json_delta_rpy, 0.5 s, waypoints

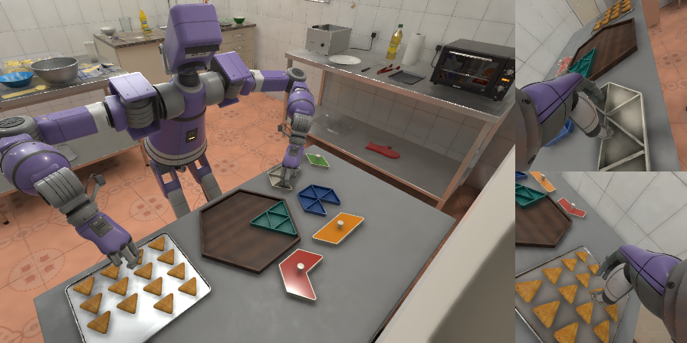R 435 -422 1007, 0 0 -100, 94 33 0, 34, tips 15 22 125, 23 71 125, 6 71 125, -10 40 66. L 394 213 902, 0 0 -100, -51 86 0, 61, tips 15 -9 124, 24 -85 125, 6 -85 125, -10 -40 66. Base. Camera 949 -449 1602, -58 53 -62, 66 75 2

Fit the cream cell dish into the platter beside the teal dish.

{"right": {"position": {"x": -0.1, "y": 0.0, "z": -0.1}, "thumb": {"thumb_x": 0.1, "thumb_y": -0.7, "thumb_z": -0.1}, "index": {"index_x": 0.0, "index_y": 0.1, "index_z": 0.0}, "middle": {"middle_x": 0.0, "middle_y": 0.1, "middle_z": 0.0}, "ring": {"ring_x": 0.0, "ring_y": 0.0, "ring_z": 0.1}}, "left": {"position": {"x": 0.1, "y": -0.2, "z": -3.9}, "grip": 0.65, "thumb": {"thumb_x": 0.1, "thumb_y": 0.3, "thumb_z": 0.0}, "index": {"index_x": 0.0, "index_y": -0.2, "index_z": 0.0}, "middle": {"middle_x": 0.0, "middle_y": -0.2, "middle_z": 0.0}, "ring": {"ring_x": 0.0, "ring_y": 0.0, "ring_z": 0.1}}, "base": {"forward": -0.1, "left": 0.0, "turn_left": 0.0}}
